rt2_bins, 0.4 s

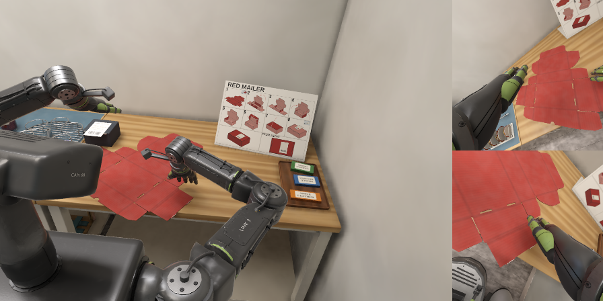R 499 -108 878, -34 1 -94, 94 2 -34, 30, tips 56 104 74, 27 143 97, 4 153 102, -17 145 97, -39 118 91. L 529 132 1098, 0 0 -100, -100 -1 0, 30, tips 56 -104 74, 27 -143 97, 5 -154 102, -17 -145 97, -40 -121 88. Base. Camera -213 -273 1587, 82 2 -57, 7 -100 7

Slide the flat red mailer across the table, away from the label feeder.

0 129 128 126 128 128 128 176 128 128 128 128 128 128 128 128 128 128 128 128 128 130 126 164 147 73 128 131 132 177 128 128 128 128 128 128 128 128 128 128 128 128 128 128 128 128 128 128
